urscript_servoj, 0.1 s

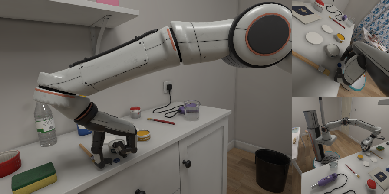R joints 2 61 44 -72 125 90, 714 -141 799, -1 -1 -100, -70 -71 2, 18, tips 24 39 155, 24 95 157, 9 62 105, -14 57 94, -30 55 85. Torso joints 408. Camera 555 318 1095, 11 -98 -19, -99 -10 -7
servoj([0.0384, 1.0715, 0.7756, -1.2513, 2.1888, 1.5635])
rq_move(220)
set_thumb([0.024, 0.039, 0.155])
set_index([0.024, 0.095, 0.157])
set_middle([0.009, 0.062, 0.105])
set_ring([-0.014, 0.057, 0.094])
set_little([-0.030, 0.055, 0.085])
set_torso([0.408])

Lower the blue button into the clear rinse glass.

servoj([0.0384, 1.0737, 0.7753, -1.2471, 2.1830, 1.5683])
rq_move(221)
set_thumb([0.024, 0.038, 0.155])
set_ring([-0.014, 0.057, 0.093])
set_little([-0.030, 0.055, 0.084])
